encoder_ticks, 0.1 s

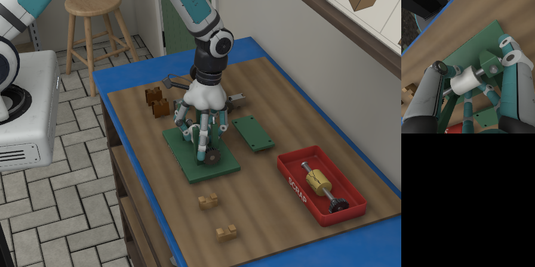R joints -27 49 104 3 39 13, 465 218 62, -20 -7 -98, 95 21 -21, 36, tips 0 -28 146, 89 -29 145, 14 20 146, -15 21 146, -97 -32 142. Torso joints 780. Base. Camera 362 -1067 986, 7 81 -58, 99 -12 -6
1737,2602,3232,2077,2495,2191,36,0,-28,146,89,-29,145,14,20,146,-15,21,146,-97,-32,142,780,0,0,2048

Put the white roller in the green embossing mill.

1737,2610,3229,2076,2489,2194,21,0,-2,131,89,-29,145,12,-2,136,-14,-1,136,-97,-32,142,780,0,0,2048
